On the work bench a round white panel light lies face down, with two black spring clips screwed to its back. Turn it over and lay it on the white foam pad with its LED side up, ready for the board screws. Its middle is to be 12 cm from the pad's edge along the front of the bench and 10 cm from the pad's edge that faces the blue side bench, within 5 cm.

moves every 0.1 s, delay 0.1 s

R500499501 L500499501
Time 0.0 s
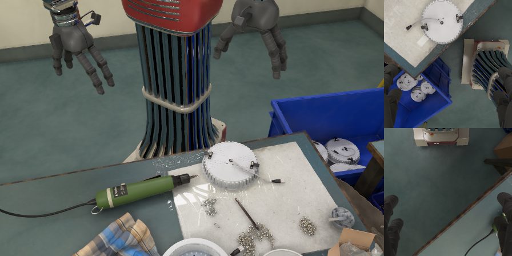C545 R430624417500600500584500446126t518426647i518574647m482574647r482426647e373575475 L532606406500600500415500553126t518574647i518426647m482426647r482574647e606555442

Lt500502499i500498499m500498499r500502499
Lt500510495i500490495m500490495r500510495
Lt500519488i500480489m500480489r500520489
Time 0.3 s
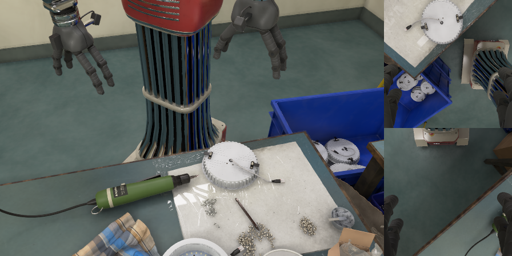C545 R430624417500600500584500446126t518426647i518574647m482574647r482426647e373575475 L532606407500600500415500553126t518575646i518425646m482425646r482575646e606555442

Lt500523483i500476484m500476484r500524484
Lt500518485i500480486m500480486r500520486
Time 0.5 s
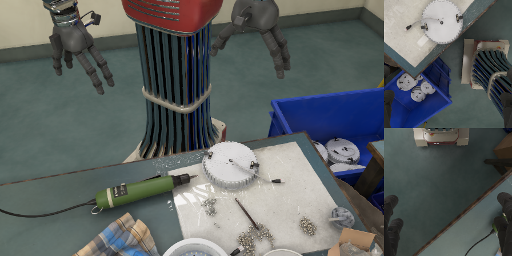C545 R430624417500600500584500446126t518426647i518574647m482574647r482426647e373575475 L532606407500600500415500553126t518588639i518413640m482413640r482587640e606555442

hold
Li500495496m500495496r500505496
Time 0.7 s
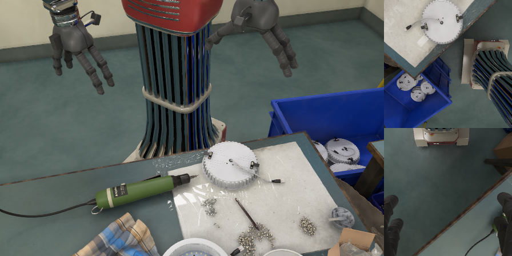C545 R430624417500600500584500446126t518426647i518574647m482574647r482426647e373575475 L532606407500600500415500553126t518600629i518400631m482400631r482600631e606555442

hold
hold
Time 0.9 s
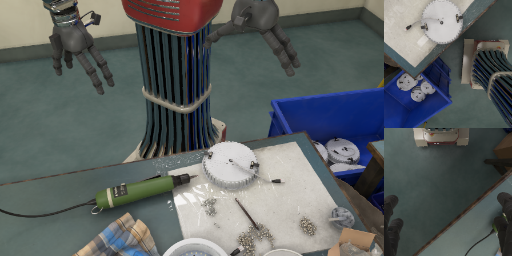C545 R430624417500600500584500446126t518426647i518574647m482574647r482426647e373575475 L532606407500600500415500553126t518601627i518398629m482398629r482602629e606555442

L499503495500502500500
L497511486500505500500
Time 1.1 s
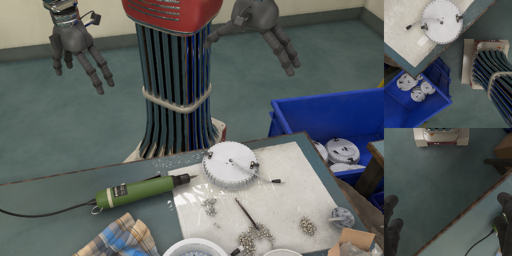C545 R430624417500600500584500446126t518426647i518574647m482574647r482426647e373575475 L532606406500600500416500554126t518601627i518398629m482398629r482602629e606555442

L495521477500509500500
L493529471500512500500
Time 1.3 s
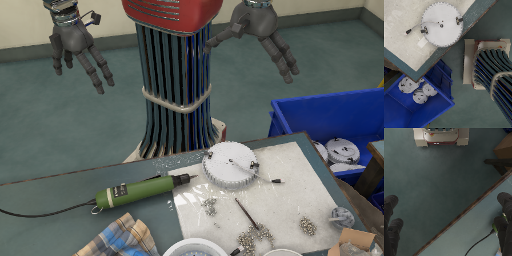C545 R430624417500600500584500446126t518426647i518574647m482574647r482426647e373575475 L531609402500600500418500558126t518601627i518398629m482398629r482602629e605557439

L492535472500513500500
L493540474499513500500
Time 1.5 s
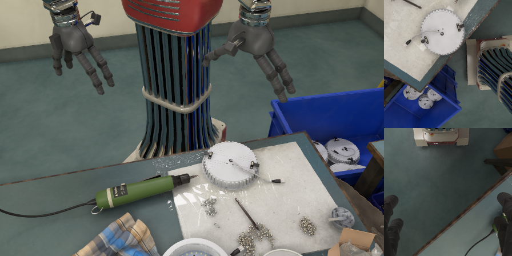C545 R430624417500600500584500446126t518426647i518574647m482574647r482426647e373575475 L529616396500600501424500565126t518601627i518398629m482398629r482602629e603562434

L495542479499513500500
L496544483499514500500
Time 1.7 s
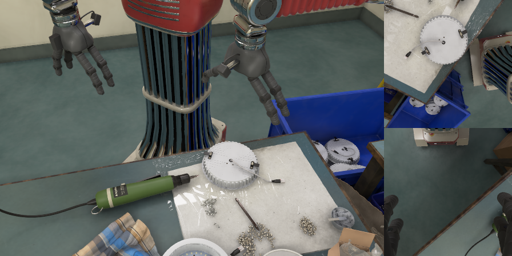C545 R430624417500600500584500446126t518426647i518574647m482574647r482426647e373575475 L528626390500600501431500572126t518601627i518398629m482398629r482602629e600568430

L496546486499514500500
L497546490499513501500
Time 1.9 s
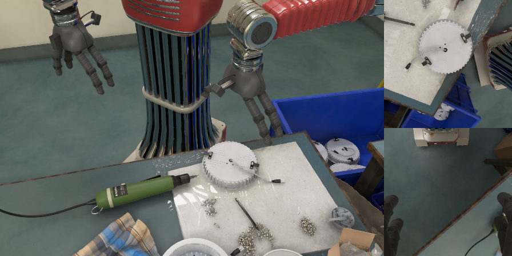C545 R430624417500600500584500446126t518426647i518574647m482574647r482426647e373575475 L527636387500600500439500579126t518601627i518398629m482398629r482602629e599573427

L499540494499512501500
L500531497500509500500
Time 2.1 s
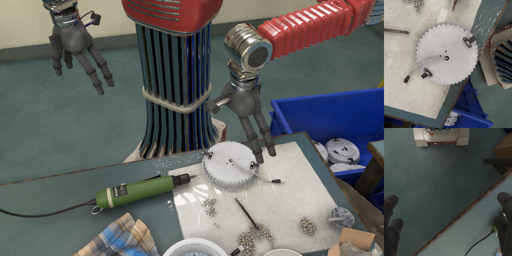C545 R430624417500600500584500446126t518426647i518574647m482574647r482426647e373575475 L526646385500600500447500585126t518601627i518398629m482398629r482602629e597577426

L499520499500506500500
L500508499
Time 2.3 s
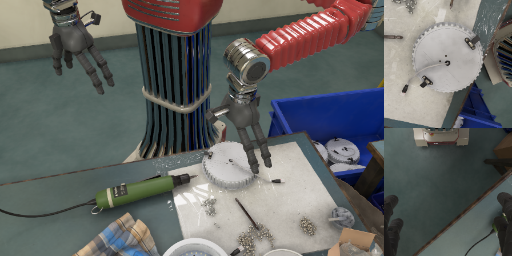C545 R430624417500600500584500446126t518426647i518574647m482574647r482426647e373575475 L526653384500600501453499588126t518601627i518398629m482398629r482602629e596580425

hold
hold
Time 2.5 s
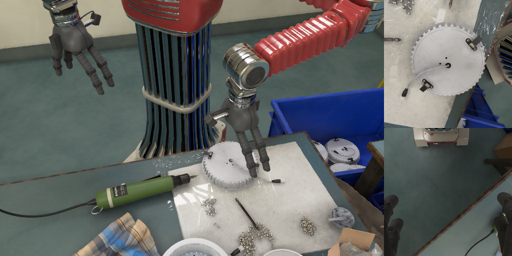C545 R430624417500600500584500446126t518426647i518574647m482574647r482426647e373575475 L526654384500600500454500589126t518601627i518398629m482398629r482602629e596581425

hold
hold
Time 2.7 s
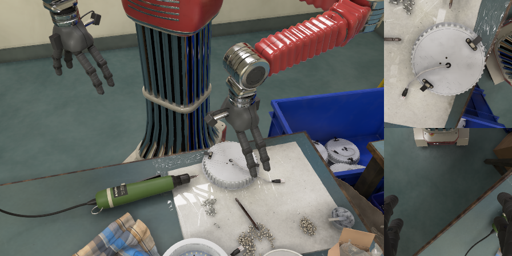C545 R430624417500600500584500446126t518426647i518574647m482574647r482426647e373575475 L526654384500600500454500589126t518601627i518398629m482398629r482602629e596581425

L500498501
L500497501
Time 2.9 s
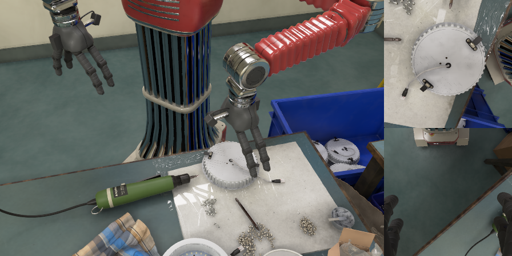C545 R430624417500600500584500446126t518426647i518574647m482574647r482426647e373575475 L526654384500600500454500589126t518601627i518398629m482398629r482602629e596581425

hold
hold
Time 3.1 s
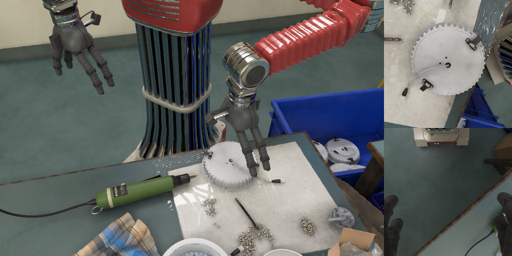C545 R430624417500600500584500446126t518426647i518574647m482574647r482426647e373575475 L526653384500600500454500589126t518601627i518398629m482398629r482602629e596581425

L500500501t500499500
L498506500t500496503i500504503m500504503r500496503
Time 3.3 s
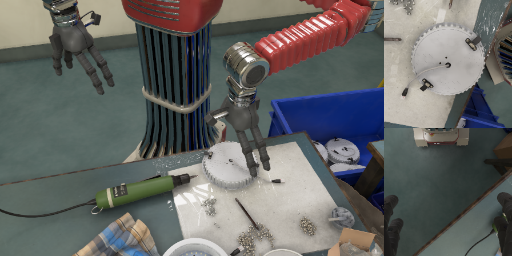C545 R430624417500600500584500446126t518426647i518574647m482574647r482426647e373575475 L526653384500600500454500589126t518601627i518398629m482398629r482602629e596581425

L497513499t500495504i500506503m500506503r500494503
L497517498t500494505i500505503m500505503r500495503
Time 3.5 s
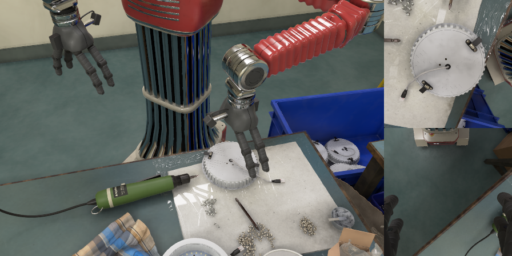C545 R430624417500600500584500446126t518426647i518574647m482574647r482426647e373575475 L525655384500600500454500589126t518599629i518400630m482400630r482600630e596582425

L498518499t500495505i500505503m500505503r500495503
L498517500t500496504i500506503m500506503r500494503
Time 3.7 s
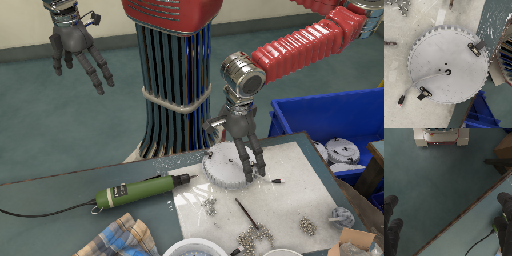C545 R430624417500600500584500446126t518426647i518574647m482574647r482426647e373575475 L525659383500600500454500589126t518595632i518404632m482404632r482596632e595584424

L499517500t500496504
L500517500t500494504i500505503m500505503r500495503
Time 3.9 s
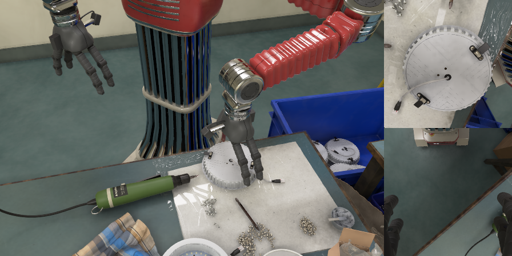C545 R430624417500600500584500446126t518426647i518574647m482574647r482426647e373575475 L524663383500600500454500589126t518593634i518407634m482407634r482593634e594586424

L500515501t500494504i500505504m500505504r500495504
L500511501t500495504
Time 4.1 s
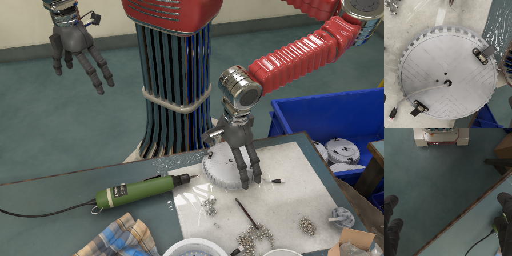C545 R430624417500600500584500446126t518426647i518574647m482574647r482426647e373575475 L524667383500600500454500589126t518589637i518410636m482410636r482590636e593588423

L500507500t500496503i500504503m500504503r500496503
Lt500496503i500505504m500505504r500495504
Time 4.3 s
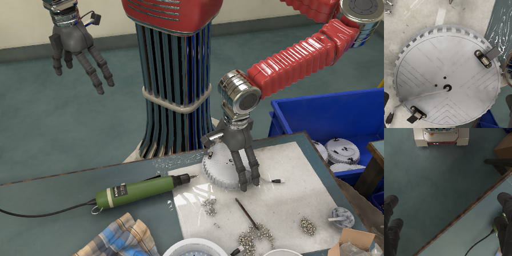C545 R430624417500600500584500446126t518426647i518574647m482574647r482426647e373575475 L524670383500600500454500589126t518586639i518413638m482413638r482587638e593590423

Lt500495503i500505503m500505503r500495503
Li500505503m500505503r500495503
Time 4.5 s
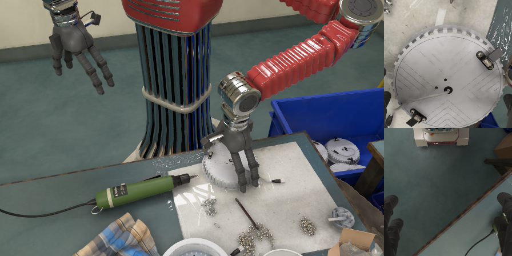C545 R430624417500600500584500446126t518426647i518574647m482574647r482426647e373575475 L524670383500600500454500589126t518584641i518415640m482415640r482585640e593590423

Lt500496502i500506503m500506503r500494503
Lt500497502i500504503m500504503r500496503
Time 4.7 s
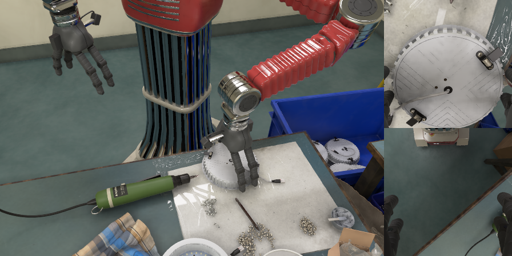C545 R430624417500600500584500446126t518426647i518574647m482574647r482426647e373575475 L524670383500600500454500589126t518581642i518418642m482418642r482582642e593590423

Li500504503m500504503r500496503
Lt500498501i500503502m500503502r500497502
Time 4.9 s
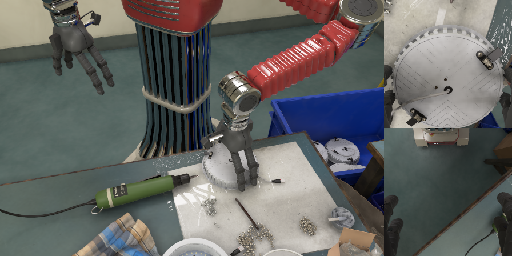C545 R430624417500600500584500446126t518426647i518574647m482574647r482426647e373575475 L524670383500600500454500589126t518579644i518420643m482420643r482580643e593590423

Lt500497502i500506503m500506503r500494503
Lt500497502i500506502m500506502r500494502
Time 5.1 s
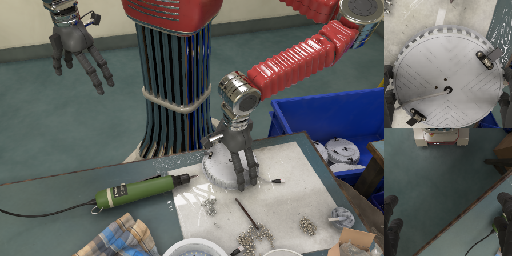C545 R430624417500600500584500446126t518426647i518574647m482574647r482426647e373575475 L524670383500600500454500589126t518578644i518422645m482422645r482578644e593590423

Lt500497502i500501500m500501500r500499500
Lt500497501i500507503m500508503r500492503
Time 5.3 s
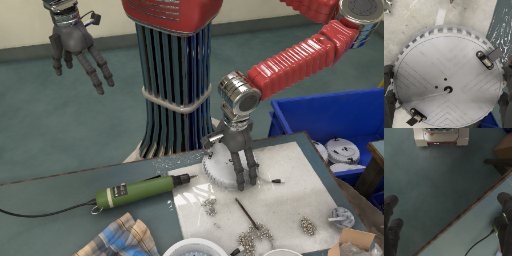C545 R430624417500600500584500446126t518426647i518574647m482574647r482426647e373575475 L524670383500600500454500589126t518577645i518424645m482423645r482577645e593590423

Lt500487504i500522507m500522507r500477507
Lt500477505i500538508m500538508r500462508
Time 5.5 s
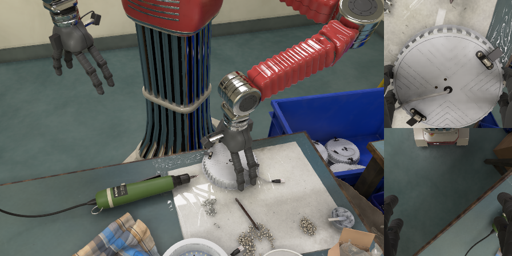C545 R430624417500600500584500446126t518426647i518574647m482574647r482426647e373575475 L524670383500600500454500589126t518577645i518424645m482424645r482577645e593590423

Lt500475506i500541507m500541507r500459508
Lr500459507
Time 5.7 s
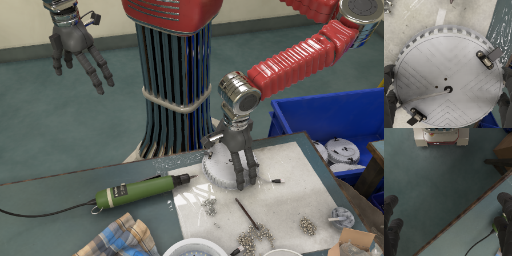C545 R430624417500600500584500446126t518426647i518574647m482574647r482426647e373575475 L524670383500600500454500589126t519575646i518426646m482425646r482576645e593590423

hold
R504496500499500498500t500503500i500497500m500497500r500503500 L500495501
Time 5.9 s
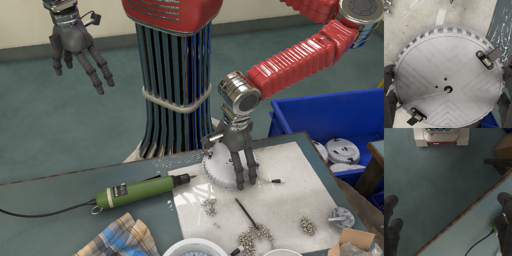C545 R430624417500600500584500446126t518426647i518574647m482574647r482426647e373575475 L524670383500600500454500589126t519575646i518426646m482426646r482575645e593590423

R511492499496501495500t500507500i500493500m500493500r500507500 L500487501500499500500
R515490499494502493500t500510500i500490500m500490500r500510500 L500481500503496500500
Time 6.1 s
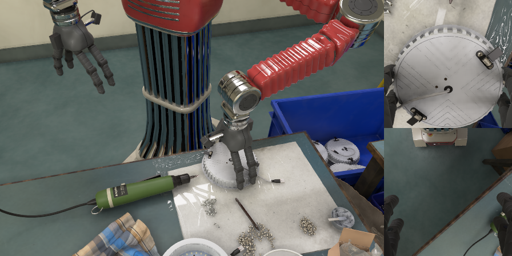C545 R431623416502600499584498446126t518428647i518572647m482572647r482428647e373575475 L524669383500600500454500589126t519575646i518426646m482426646r482575645e593590423

R518488500493502492500t500511500i500490500m500490500r500510500 L499479500508491501500
R519488499493501491500t500509500i500490500m500490500r500510500 L499480499511487502500
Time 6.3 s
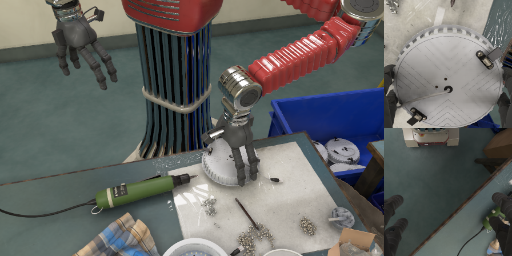C545 R435621416508600494583490445114t518435647i518565647m482565647r482435647e373576476 L524665383500600504450497587126t519575646i518426646m482426646r482575645e593589423

R520488498493501491500t500507500i500490500m500490500r500510500 L499481499512486502500
R520488498493502491500t500505500i500489500m500489500r500511500 L498481499511486501500
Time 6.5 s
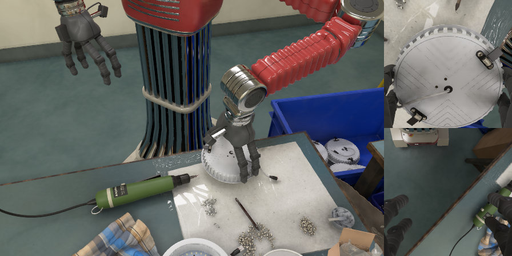C545 R440619415514598489582482445102t518441647i518559647m482559647r482441647e372577476 L524661383497599512441488580126t519575646i518426646m482426646r482575645e592589422

R521488498493502490500t500505500i500489500m500489500r500511500 L498481500511486501500
R521489498493502490500t500506500i500489500m500489500r500511500 L497481500512486502500
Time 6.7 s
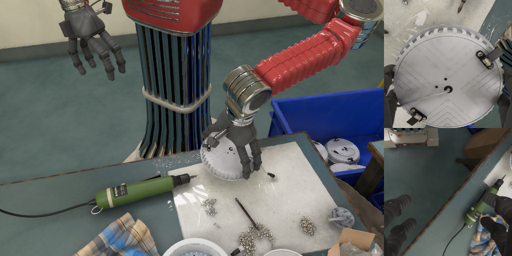C545 R444616415521596483579473445092t518444647i518553647m482553647r482447647e372578476 L523657383495598520433482572126t519575646i518426646m482426646r482575645e591590421

R521489498493502490500t500507500i500489500m500489500r500511500 L496482500512487502500
R522489498492502490500t500508500i500490500m500490500r500510500 L496482500512487501500
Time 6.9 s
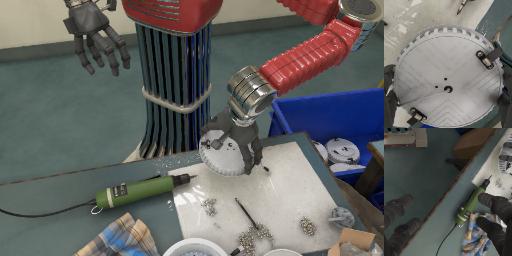C545 R449614414527594478576465446082t518448647i518546647m482546647r482454647e371580477 L522653383491595528427474563126t519575646i518426646m482426646r482575645e590590420

R522490497492501490500t500508500i500496500m500496500r500504500 L496482500511486501500
R522491496492501490500t500509500i500496500m500496500r500504500 L495482500511486502500
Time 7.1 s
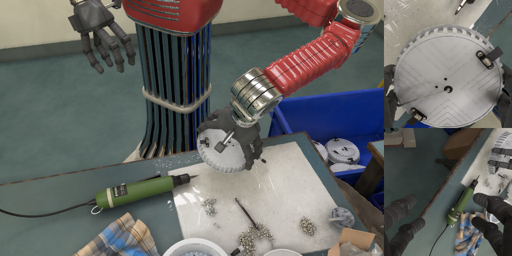C545 R454612413534590472573456447071t518453647i518540647m482540647r482460647e371582477 L521650383487593536421468553126t519575646i518426646m482426646r482575645e589591419

R522491496493502490500t500504500i500499500m500499500r500501500 L494483500512486502500
R522491496493502490500t500505499i500486498m500486498r500514498 L493483500512486501500t500471506i500545505m500545505r500455506
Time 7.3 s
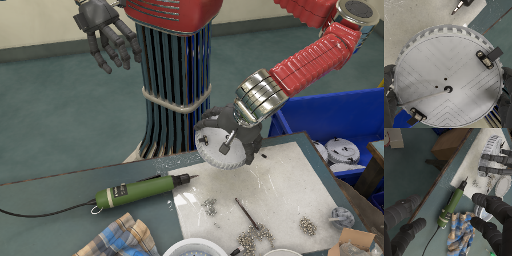C545 R459610412540585467569448449065t518458647i518539647m482539647r482461647e372584477 L520646383481589542416463541126t519575646i518426646m482426646r482575645e588592419

R522493495492502490500t500501500i500499500m500499500r500501500 L493484501511486501500
R523494494492502490500t500502500i500498500m500498500r500502500e504512500 L492485501512486502500
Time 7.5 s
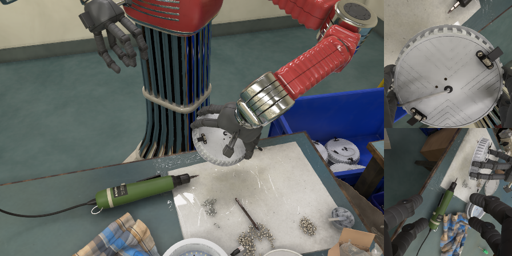C545 R463608410546580462564441451057t518460647i518533646m482533646r482467646e373587477 L518643384476585547413460528126t519575646i518426646m482426646r482575645e587593418

R522495495493501490500t500502500i500506500m500506500r500494500 L491485501512486502500
R522496494493501491500i500503500m500503500r500497500 L490486501511486501500
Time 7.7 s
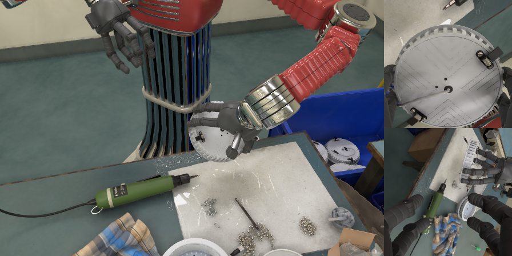C545 R468607409551575457558433454058t518461647i518535647m482535647r482465647e374589477 L516640384469580552411456515126t519575646i518426646m482426646r482575645e586593417

R523497493492502490500 L489486502511486501500
R522499492492502490500 L489487502512487502500
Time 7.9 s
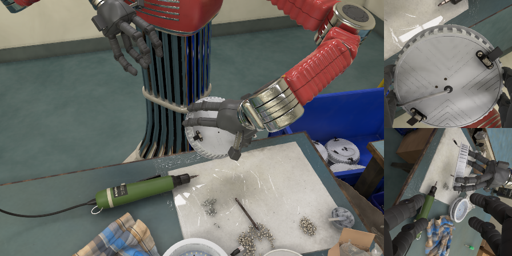C545 R473606407555568452553427457059t518462647i518537647m482537647r482463647e375592477 L513637384463575555411455502126t519575646i518426646m482426646r482575645e585593417

R521502491492502490500 L488488502512486502500
R520503490493502491500 L487489502512486502500
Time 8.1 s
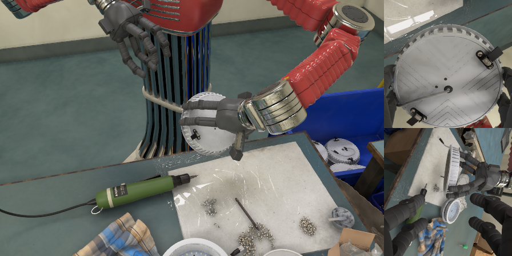C545 R478606405559561448547421460059t518462647i518537647m482537647r482463647e377596476 L511634384457570557412454489126t519575646i518426646m482426646r482575645e585594417

R519504490494502492500 L487490502511486502500
R517504490495501494500 L486491502511486502500
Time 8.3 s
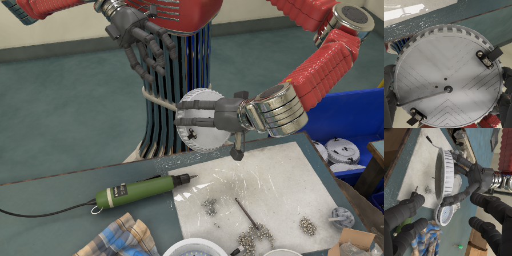C545 R482607402562555444541416464059t518462647i518537647m482537647r482463647e380601477 L508632385450564558414455475126t519575646i518426646m482426646r482575645e585594417

R515505490496501496500 L486492503512486502500
R510504493 L489494502509489501500
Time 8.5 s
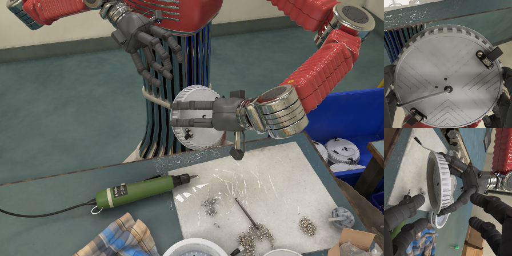C545 R486608400564550442537414466059t518462647i518537647m482537647r482463647e382605476 L504630385443558558418456463126t519575646i518426646m482426646r482575646e586594418

R505502498499500499500 L495497501504495501500
L499497501
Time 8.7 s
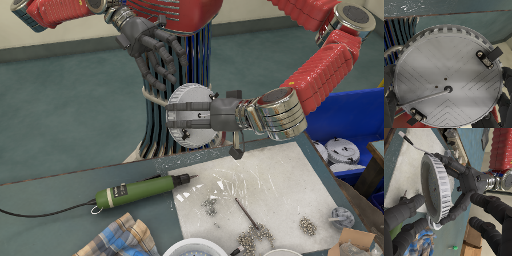C545 R488609398564549441536413467059t518462647i518537647m482537647r482463647e385606476 L502630385438555557421458455126t519575646i518426646m482426646r482575645e587594418

hold
hold
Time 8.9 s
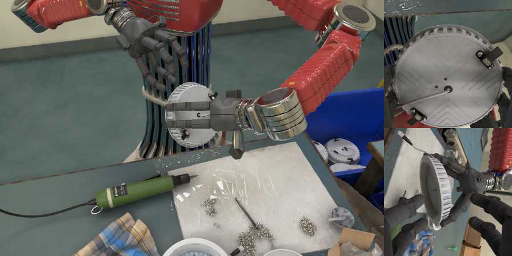C545 R488610398564548441536413467059t518462647i518537647m482537647r482463647e385607476 L502629385438554557422458454126t519575646i518426646m482426646r482575646e587594418

hold
R500498501
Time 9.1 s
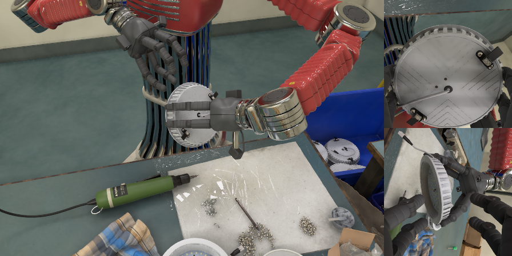C545 R488610398564549441536413467059t518462647i518537647m482537647r482463647e385607476 L502629385438554557422458454126t519575646i518426646m482426646r482575646e587594418

R500497501 L501499501
hold
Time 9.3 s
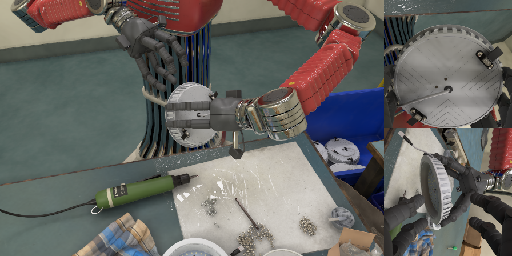C545 R488609398564549441536413467059t518462647i518537647m482537647r482463647e385607476 L502629385438554557422458454126t519575646i518426646m482426646r482575646e587594418

hold
hold
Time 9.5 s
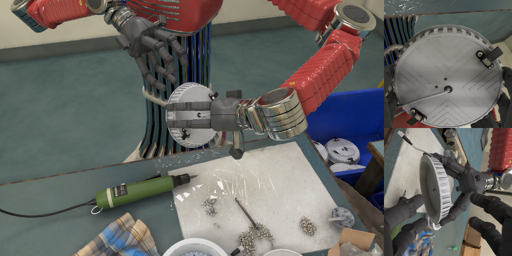C545 R488609398564549441536413467059t518462647i518537647m482537647r482463647e385607476 L502630385438554557422458454126t519575646i518426646m482426646r482575646e587594419

hold
R505503497t500503500i500496500m500496500r500504500
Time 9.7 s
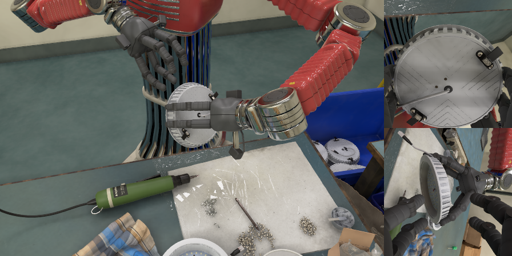C545 R488609398564549441536413467059t518462647i518537647m482537647r482463647e385607476 L502630385438554557422458454126t519575646i518426646m482426646r482575646e587594419

R510508493t500505500i500495500m500495500r500505500
R513510491t500505500i500495500m500495500r500505500
